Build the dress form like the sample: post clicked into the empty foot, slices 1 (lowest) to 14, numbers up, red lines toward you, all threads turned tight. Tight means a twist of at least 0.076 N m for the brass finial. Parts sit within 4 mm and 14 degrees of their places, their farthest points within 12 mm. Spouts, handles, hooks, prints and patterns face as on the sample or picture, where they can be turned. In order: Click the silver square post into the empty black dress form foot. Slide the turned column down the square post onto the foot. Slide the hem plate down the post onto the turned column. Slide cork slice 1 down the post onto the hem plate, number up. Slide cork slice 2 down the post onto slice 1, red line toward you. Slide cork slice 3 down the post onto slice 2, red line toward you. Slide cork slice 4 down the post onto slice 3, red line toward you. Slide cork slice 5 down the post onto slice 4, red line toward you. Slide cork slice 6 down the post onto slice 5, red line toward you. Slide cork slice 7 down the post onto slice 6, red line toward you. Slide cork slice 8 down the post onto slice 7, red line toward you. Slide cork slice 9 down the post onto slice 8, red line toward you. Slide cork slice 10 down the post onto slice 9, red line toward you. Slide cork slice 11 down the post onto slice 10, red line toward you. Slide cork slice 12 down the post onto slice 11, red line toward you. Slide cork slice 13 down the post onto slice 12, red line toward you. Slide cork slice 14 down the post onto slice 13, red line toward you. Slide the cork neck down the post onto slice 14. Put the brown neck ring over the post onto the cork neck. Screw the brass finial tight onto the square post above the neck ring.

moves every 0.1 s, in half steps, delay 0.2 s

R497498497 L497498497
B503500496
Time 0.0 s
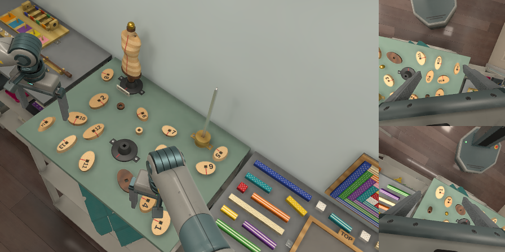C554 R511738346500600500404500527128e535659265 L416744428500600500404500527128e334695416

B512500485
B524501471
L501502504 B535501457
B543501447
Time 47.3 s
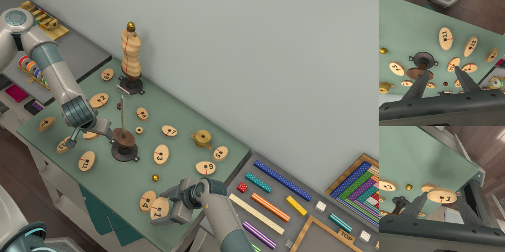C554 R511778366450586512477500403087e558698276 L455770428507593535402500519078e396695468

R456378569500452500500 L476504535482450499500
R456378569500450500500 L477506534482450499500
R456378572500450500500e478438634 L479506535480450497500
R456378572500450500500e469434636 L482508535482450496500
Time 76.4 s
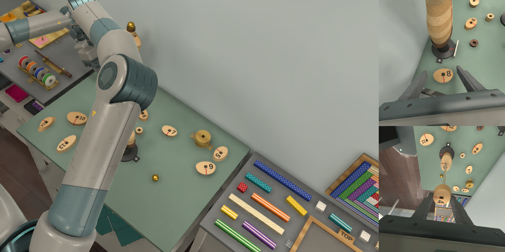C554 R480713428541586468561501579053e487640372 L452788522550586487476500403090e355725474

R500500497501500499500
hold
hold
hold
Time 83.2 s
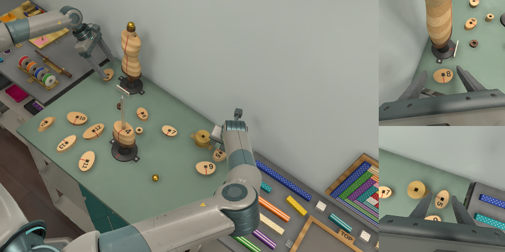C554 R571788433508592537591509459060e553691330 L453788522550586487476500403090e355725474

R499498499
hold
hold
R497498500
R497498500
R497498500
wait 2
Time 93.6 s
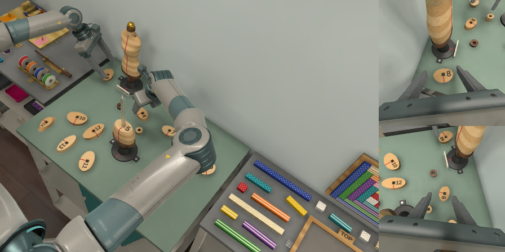C554 R492783469479593530585502553063e528694370 L452788522550586487476500403090e355725474

R499510507
R499502501501502499500
hold
hold
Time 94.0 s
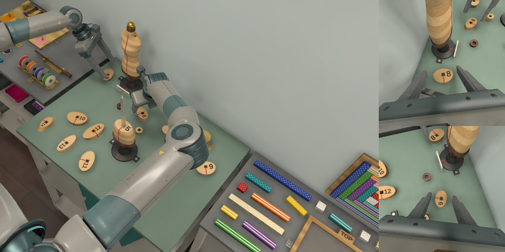C554 R491788474482593533588501547063e525696374 L452788522550586487476500403090e355725474

R500498497
R500500497
R500506497
R500516497
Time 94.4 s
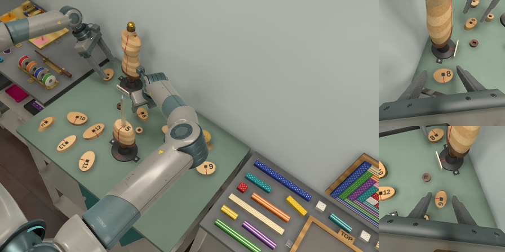C554 R491788474483593533589500546063e524696374 L452788522550586487476500403090e355725474

R499532496
R500546494
R500546494
R500538497
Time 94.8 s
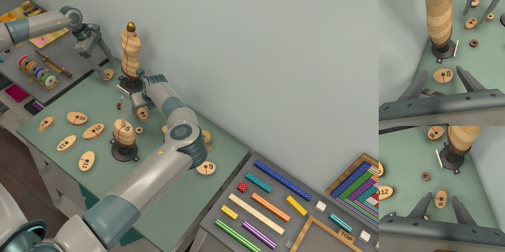C554 R491792474483593533589500546063e524698374 L452788522550586487476500403090e355725474

hold
R500510497
hold
hold
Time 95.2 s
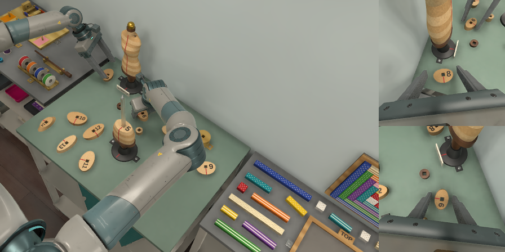C554 R491798474483593533589500546063e524702375 L452788522550586487476500403090e355725474

hold
R500498497500500500476
hold
hold
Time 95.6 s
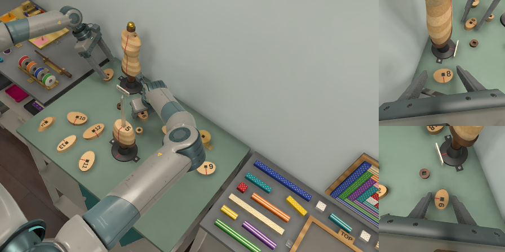C554 R491798474483593533589500546060e524702375 L452788522550586487476500403090e355725474

hold
R500490497
R500476497
R500450494
R499418487500496500500
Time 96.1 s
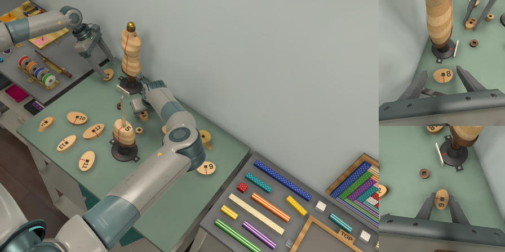C554 R491798474483593533589500546042e524702375 L452788522550586487476500403090e355725474

R496388482500490500500
R492366475500486500500
R490356467500482500500e516424470
R489352463500480500500e514424469
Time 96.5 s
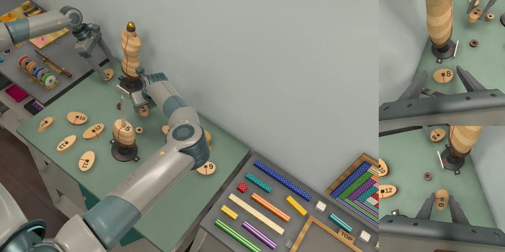C554 R490785473482593533587500549042e525696373 L452788522550586487476500403090e355725474

R487352459499480501500e511424466
R487350459499480501500
R487352456499478501500
R487350456500478500500
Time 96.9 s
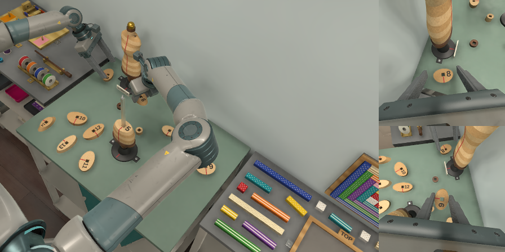C554 R489763468479593531582500557042e528683368 L452788522550586487476500403090e355725474

R485352453500478500500
R485354450500478500500
R483360441500478500500
R479366428499478501500e504440456
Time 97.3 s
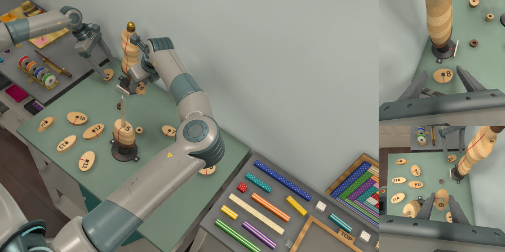C554 R486737460475593528574500567042e530669360 L452788522550586487476500403090e355725474

R473384411499480501500
R466404392499480501500
R465434385500482500500
R468462388500486500500
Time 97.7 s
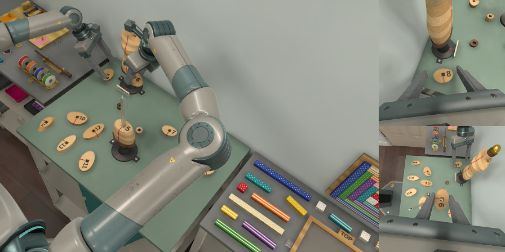C554 R483719450472593525567500574042e531662354 L452788522550586487476500403090e355725474

R472484407500490500500
R479500431499492501500
R486504455
hold
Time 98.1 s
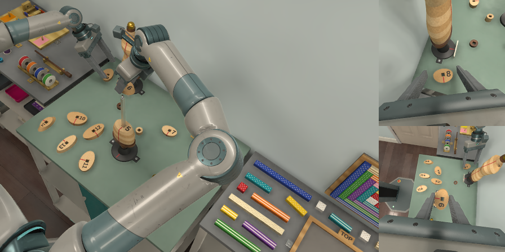C554 R478713434471593524561499579042e535656343 L452788522550586487476500403090e355725474

hold
R499498493
hold
hold
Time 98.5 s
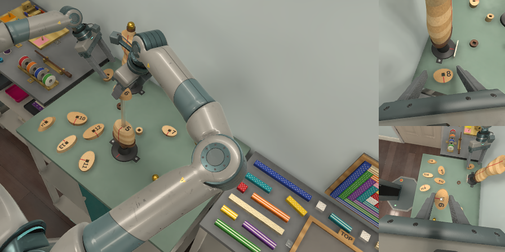C554 R477714431470593523560500580042e537657340 L452788522550586487476500403090e355725474

hold
R500506497
R500514497
R499524496e503510506
R499528496e503510506
R499536496
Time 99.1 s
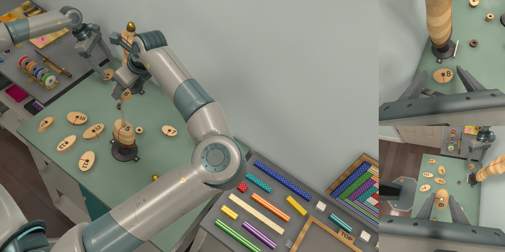C554 R477715430470593522560500580042e537657340 L452788522550586487476500403090e355725474

R500548497
R500568497
R499590499
R499608499e517550514
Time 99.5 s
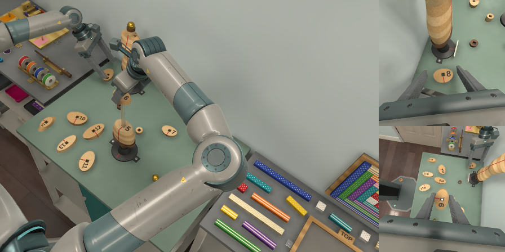C554 R477720430470593522560500580042e538658340 L452788522550586487476500403090e355725474

R500620497
R500620497
R499612496
R499594499
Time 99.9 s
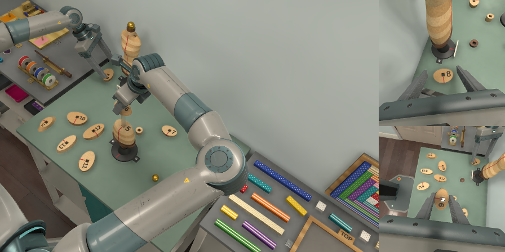C554 R477738430470593522560500580042e541668343 L453788522550586487476500403090e355725474

R497576497
R497554497
R499536499500500500516
R499520499
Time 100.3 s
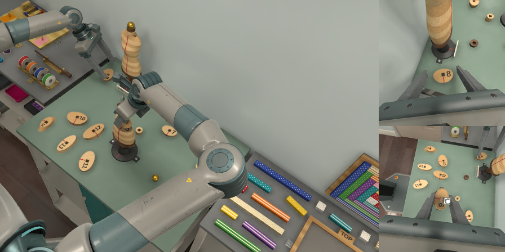C554 R477752430470593522560500580042e542673344 L453788522550586487476500403090e355725474

hold
hold
hold
hold
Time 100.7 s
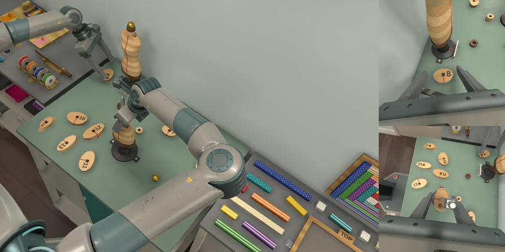C554 R476757430470593522560500580058e542676346 L452788522550586487476500403090e355725474

R509492492e504494490
R520484483
R545474475
R569472468
R596488475500496500500
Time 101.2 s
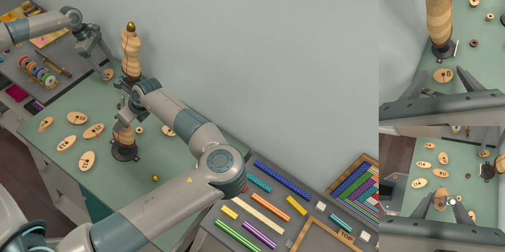C554 R477756430470593522560500580058e543675344 L452788522550586487476500403090e355725474

R613510486500494500506
R619536506500490500500
R613556523500490500500
R597574541500488500500e504564524
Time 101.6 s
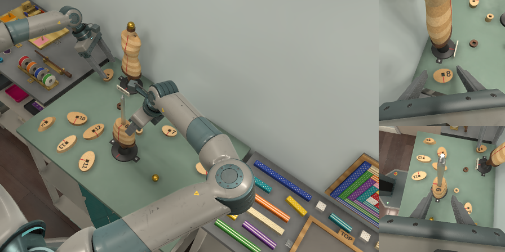C554 R490754426469593522559500581060e548677336 L452788522550586487476500403090e355725474

R583584555501488499500
R568590571501488499500
R558590578501488499500
R546590584500488497500
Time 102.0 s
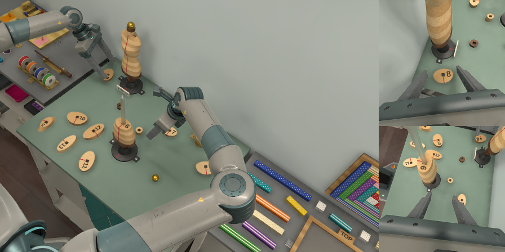C554 R508766433467592520553501585064e549690339 L453788522550586487476500403090e355725474

R538588584500490497500
R528578576501492499500
R521566564501494499500
R514548548503494497500
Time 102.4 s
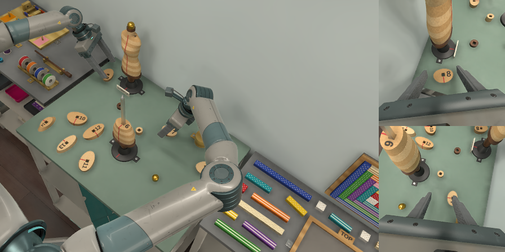C554 R515778444466593517548501588064e545699349 L453788522550586487476500403090e355725474

R508532531
R504516518
hold
hold
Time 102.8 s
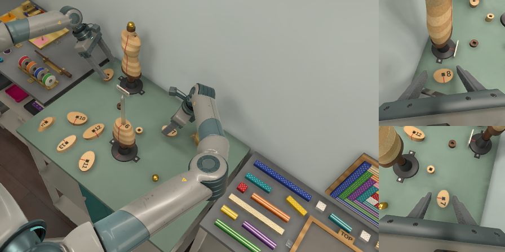C554 R518787453466593516544501590064e539707358 L452788522550586487476500403090e355725474

hold
hold
R500508497
R500518494
R500534494
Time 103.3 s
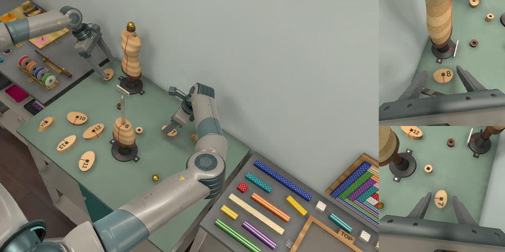C554 R518788454467593517544500590064e538707359 L452788522550586487476500403090e355725474

R500546494
R500544497
R500536497
R500522497
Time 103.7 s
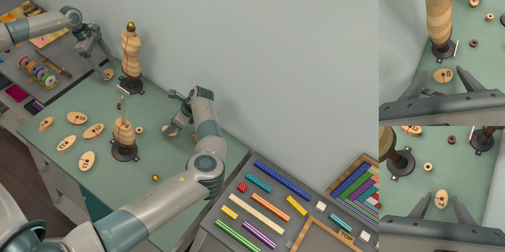C554 R518793454467593517544500590064e538710360 L452788522550586487476500403090e355725474

hold
R500504497
hold
R500500497500500500466
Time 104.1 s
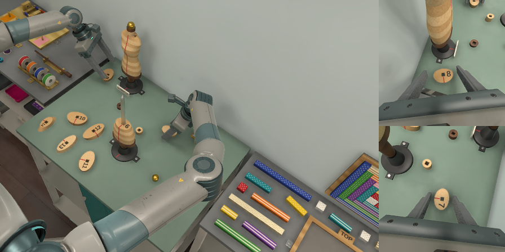C554 R518798454467593517544500590064e537713360 L452788522550586487476500403090e355725474

R500498497
hold
hold
R500490497
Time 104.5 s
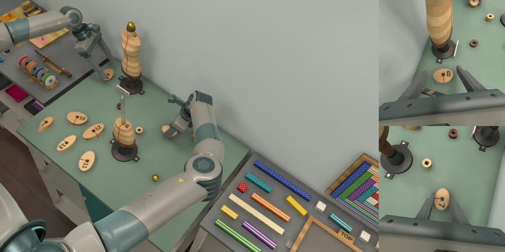C554 R518798454467593516544500590042e537713360 L452788522550586487476500403090e355725474

R500476497
R499450496
R497416494500502500500e506452497
R493386493501504501500e508432494
R486366489499506501500
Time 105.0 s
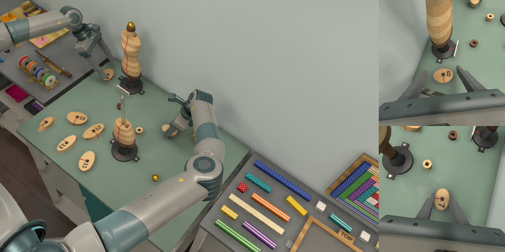C554 R518795454467593516544500590042e538712360 L452788522550586487476500403090e355725474

R479356484499508501500
R470354479499508501500
R463356474500508500500
R455356472500508500500
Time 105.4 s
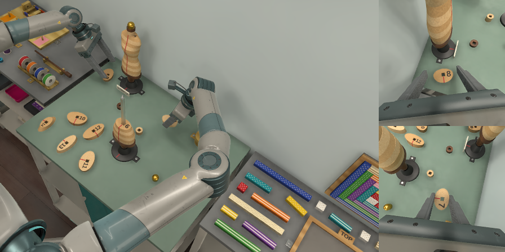C554 R517777453467593517547500588042e540699357 L452788522550586487476500403090e355725474

R451358467500508500500
R445360465499508501500e494416475
R441364460499508501500e492416475
R438366460500508503500e489416475
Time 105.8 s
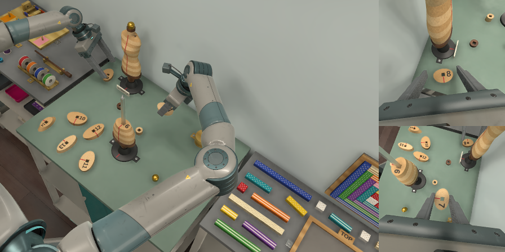C554 R510754450468593519551500586042e541686352 L452788522550586487476500403090e355725474

R434368459501508501500
R429372455500508500500
R420382450500508500500
R411394445
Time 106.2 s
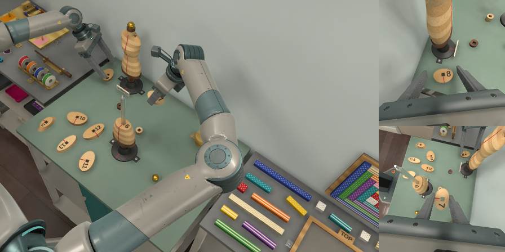C554 R501733444469593521555500583042e540671346 L452788522550586487476500403090e355725474

R408418442499506501500
R411448445499506501500
R424474452e487466484
R444492463
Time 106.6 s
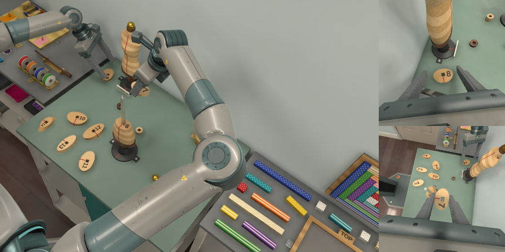C554 R488716437470593522558500581042e538660342 L452788522550586487476500403090e355725474

R463500474
hold
hold
hold
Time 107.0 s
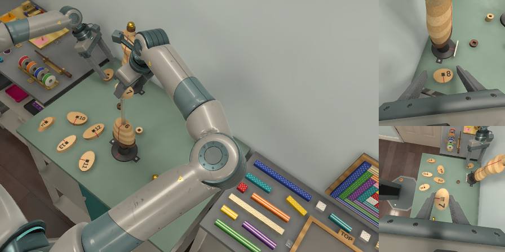C554 R478713431470593522560500580042e536655339 L452788522550586487476500403090e355725474

hold
R500506494 L500506497
R500516494 L499516496
R500526494 L499534496
R501534496 L500544497
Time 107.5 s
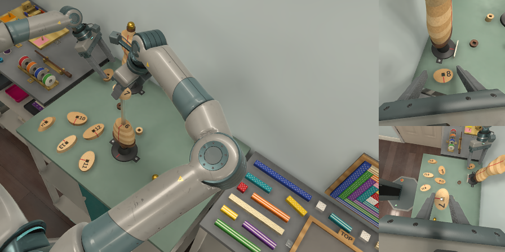C554 R476714430470593522560500580042e536655339 L452788522550586487476500403090e355725474

R501546496 L500546497
R501560496 L500536497
R500586497 L500522497
R500608497e514548520
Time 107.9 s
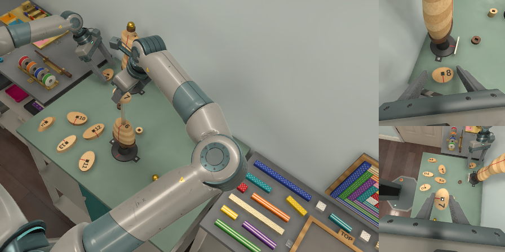C554 R476719430470593522560500580042e537657340 L452794522550586487475499403090e356728473

R500622497
R500622497500500500500
R499610496
R500592494
